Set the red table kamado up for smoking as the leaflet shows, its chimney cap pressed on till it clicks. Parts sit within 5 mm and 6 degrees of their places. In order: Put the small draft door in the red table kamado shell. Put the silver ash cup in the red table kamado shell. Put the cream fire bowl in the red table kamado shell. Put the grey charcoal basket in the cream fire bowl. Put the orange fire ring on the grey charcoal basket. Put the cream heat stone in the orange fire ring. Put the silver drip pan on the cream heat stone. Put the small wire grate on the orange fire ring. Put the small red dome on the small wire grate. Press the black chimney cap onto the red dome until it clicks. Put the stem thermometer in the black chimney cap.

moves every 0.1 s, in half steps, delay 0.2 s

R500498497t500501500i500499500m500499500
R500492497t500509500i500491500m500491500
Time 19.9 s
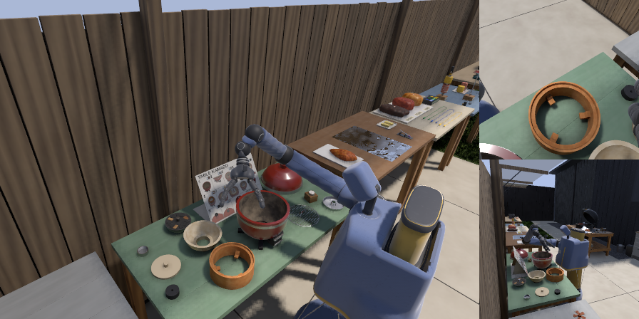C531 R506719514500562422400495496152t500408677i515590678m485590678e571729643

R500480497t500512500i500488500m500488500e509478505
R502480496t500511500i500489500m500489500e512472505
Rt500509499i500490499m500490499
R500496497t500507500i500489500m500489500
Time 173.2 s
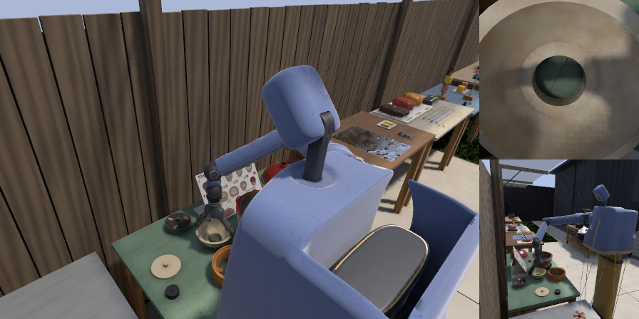C531 R473787539500600499409501540152t500393666i515605668m485606668e566649559

hold
hold
hold
hold
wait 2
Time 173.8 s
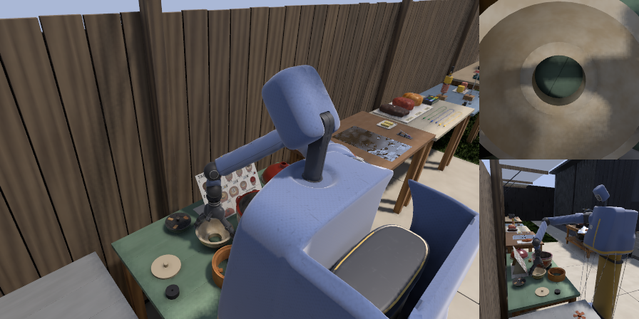C531 R473787539500600499409501540152t500393667i515605668m485605668e566649559

hold
hold
hold
hold
Rt500520509i500485507m500486506
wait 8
R500494497
R500496497
R500498497
hold
R500498500t500515507i500489505m500490505
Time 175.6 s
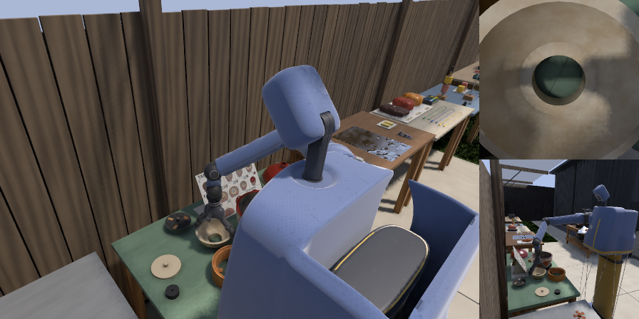C531 R473787539500600500409500540152t500394667i515605668m485605668e566649559

Rt500505503i500496502m500497502
R499498498t500499499i500501499m500501499
Rt500498498i500502498m500502498
Rt500497497i500504497m500503497
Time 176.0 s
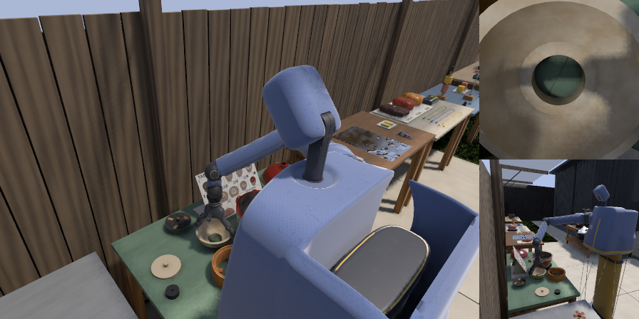C531 R473787539500600500409500540152t500393666i515605668m485606668e567649559

Rt500497497i500505497m500505497
Rt500494495i500508496m500507496
Rt500494495i500507496m500506497
Rt500496497m500505497
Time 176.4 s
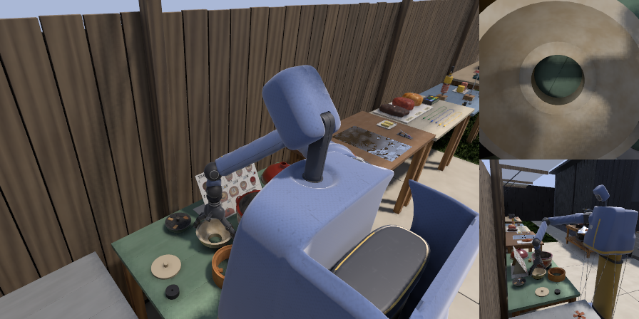C531 R473787539500600500409500540152t500389663i515608666m485609665e566649559

hold
hold
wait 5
R503504497502500499500
R506510495
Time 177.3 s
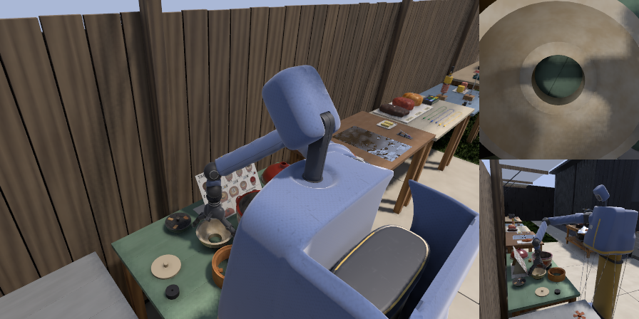C531 R473787539500600499409501540152t500384659i515615662m485615662e566649559

hold
hold
R500498497t500502503i500495503m500495503
Rt500503503
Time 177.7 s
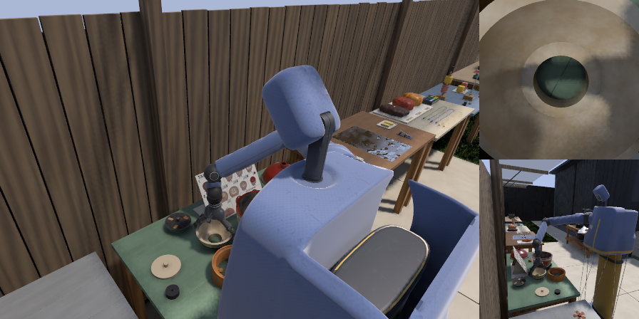C531 R474789539501600500409501540152t500384659i515615662m485615662e566650559

Rt500504504i500495503m500495503
Rt500506505i500496503m500496503
Ri500494505m500499501
Rt500506504i500497502
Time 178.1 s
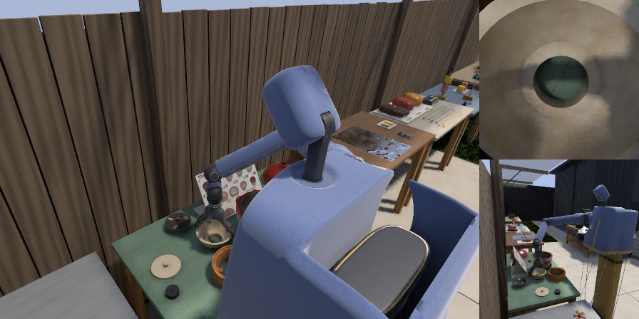C531 R474789539501600500409501540152t500388663i515610665m485611665e566650558

Rt500506504i500499500
Rt500504502i500494503m500495502
Rt500510506i500488507m500489506
Rt500517509i500481510m500483509
Rt500520510i500480510m500483509
hold
Rt500519509
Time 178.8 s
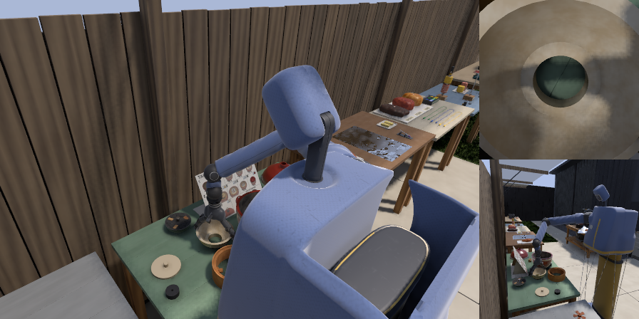C531 R474789539501600500409501541152t500393667i515607667m485607667e566650558

R500502497
hold
hold
R503504497499500498500
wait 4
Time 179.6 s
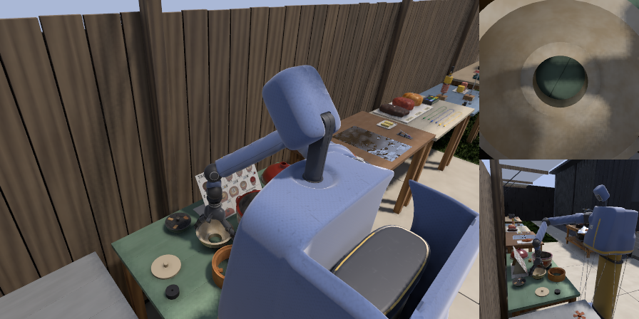C531 R474789539501600500409501541152t500393666i515607667m485607667e566650559

R500506497
hold
R503506497
hold
R503508497
hold
hold
hold
R503510497
hold
hold
R503512497
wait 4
R503510497
R503506497
R503504497
hold
R502502496
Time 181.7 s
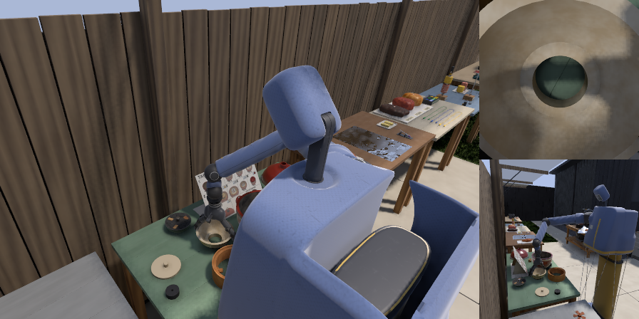C531 R474789539501600500409501541152t500393666i515607667m485607667e566651558

R502500496
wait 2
R503498497
hold
R500496497
hold
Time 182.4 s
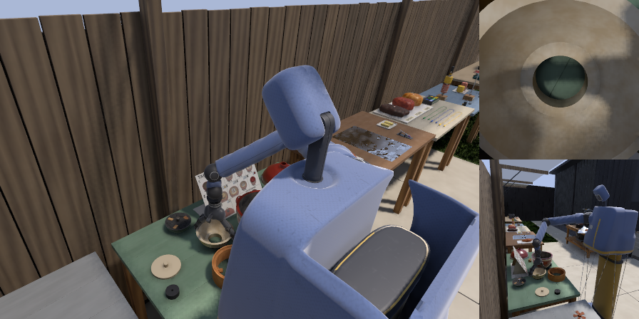C531 R474789539501600500409501540152t500393667i515607667m485607667e566651559

R499494498
hold
R499494498
R499492498
hold
R497490497e493492501
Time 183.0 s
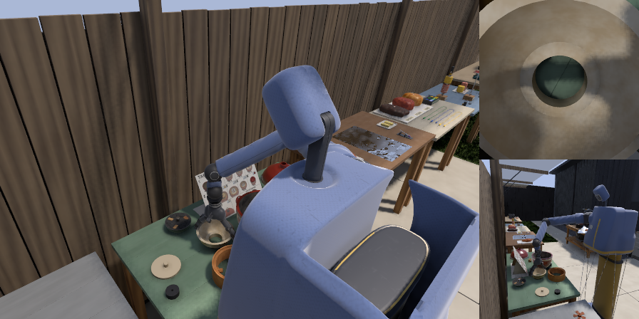C531 R474788539501600500409501540152t500393666i515606668m485607667e566650559

hold
R500490497
hold
R500488497
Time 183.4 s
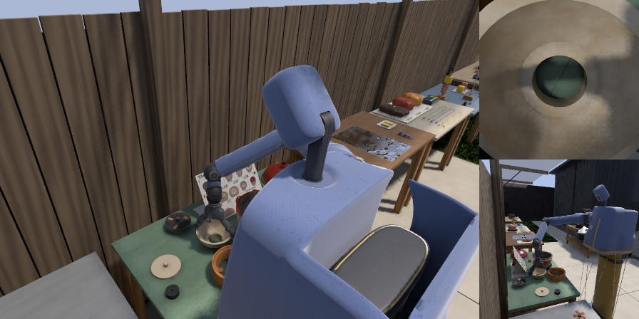C531 R474788539501600499409501540152t500393666i515606668m485607667e565649559

Rt500520510i500484508m500486507
hold
R500490497
hold
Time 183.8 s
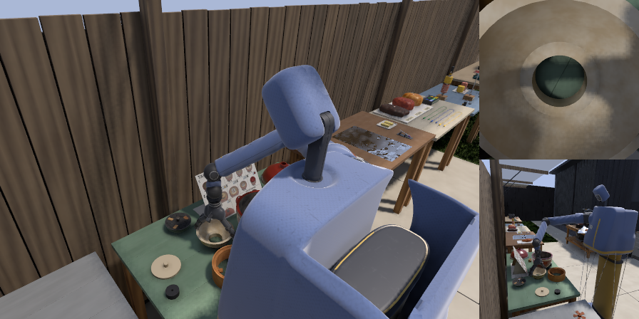C531 R474788539501600499409502540152t500393667i515607668m485607667e565649559

hold
hold
R499490498
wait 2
R500490497
hold
R500490497
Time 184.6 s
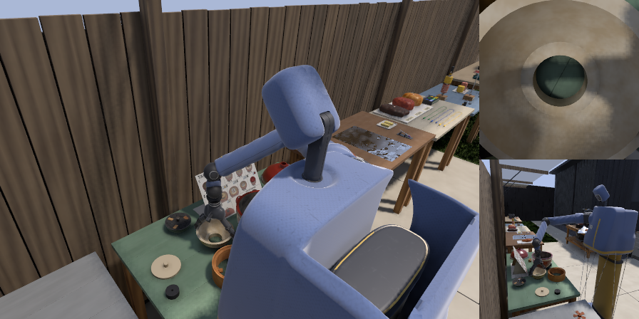C531 R474787539501600499409502540152t500394667i515606668m485607667e566649559

R500490497
hold
hold
hold
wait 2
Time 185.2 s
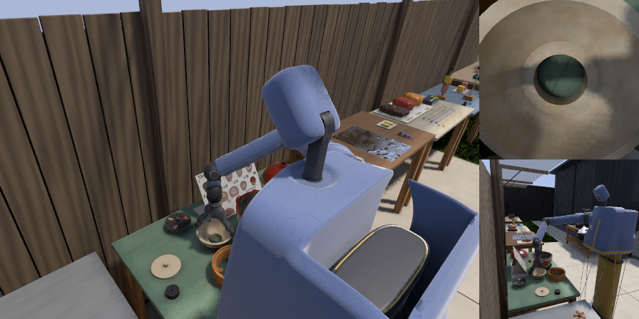C531 R474787539502600499409502540152t500394668i515606668m485606668e566649559

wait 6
R500494497
R500496497
Rt500514507i500488506m500490505
R500496497t500505502i500496502m500497502
Rt500499499i500501499m500501499
Rt500498498i500502498m500502498
Rt500497497i500503497m500503497
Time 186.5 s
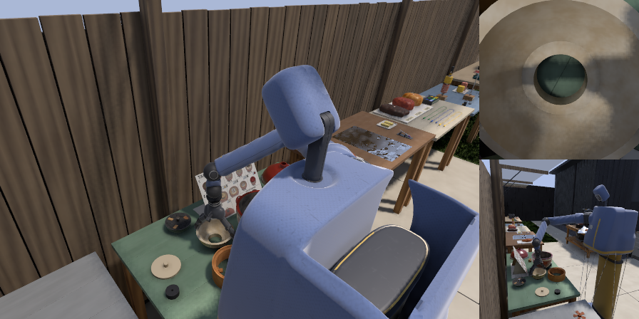C531 R474787539502600499409502540152t500393667i515607668m485607667e566649559

Rt500496497i500504497m500505497
R500498497t500492493i500508495m500509495
Rt500493495m500506497
hold
